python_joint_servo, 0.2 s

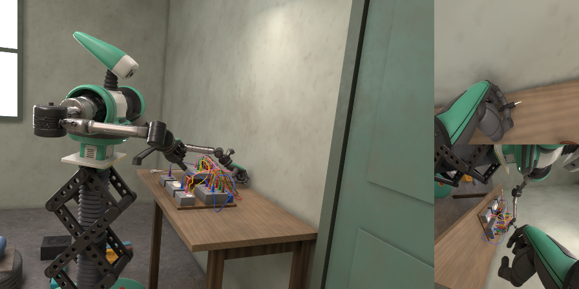R joints -37 87 39 97 -32 73 43, 438 -347 260, 61 40 -68, -46 88 11, 10, tips 17 30 106, 17 65 108, 6 43 74, -10 40 66, -21 39 60. L joints 35 36 -22 63 38 -42 47, 654 375 23, 29 -40 -87, -81 -59 1, 0, tips 18 -36 105, 19 -56 107, 7 -44 63, -10 -41 57, -22 -41 51. Torso joints 312. Base. Camera 629 -1524 545, -7 98 -16, 99 9 9
right.servo_j([-0.641, 1.511, 0.679, 1.696, -0.563, 1.270, 0.747])
right.gripper.move(0.010)
right.move_thumb(0.017, 0.030, 0.106)
right.move_index(0.017, 0.065, 0.108)
right.move_middle(0.006, 0.043, 0.074)
right.move_ring(-0.010, 0.040, 0.066)
right.move_little(-0.021, 0.039, 0.060)
left.servo_j([0.614, 0.626, -0.376, 1.101, 0.672, -0.733, 0.825])
left.gripper.move(0.000)
left.move_thumb(0.018, -0.036, 0.105)
left.move_index(0.019, -0.056, 0.107)
left.move_middle(0.007, -0.044, 0.063)
left.move_ring(-0.010, -0.041, 0.057)
left.move_little(-0.022, -0.041, 0.051)
torso.move(0.312)
base.move(0.000, 0.000, 0.000)

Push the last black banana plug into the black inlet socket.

right.servo_j([-0.642, 1.513, 0.678, 1.695, -0.561, 1.269, 0.746])
right.move_thumb(0.017, 0.029, 0.106)
right.move_index(0.017, 0.065, 0.107)
right.move_middle(0.006, 0.044, 0.074)
right.move_ring(-0.010, 0.041, 0.065)
right.move_little(-0.021, 0.039, 0.059)
left.servo_j([0.600, 0.682, -0.345, 1.255, 0.666, -0.855, 0.887])
left.move_thumb(0.020, -0.049, 0.098)
left.move_index(0.022, -0.043, 0.099)
left.move_middle(0.007, -0.045, 0.062)
left.move_ring(-0.010, -0.042, 0.056)
left.move_little(-0.021, -0.042, 0.050)
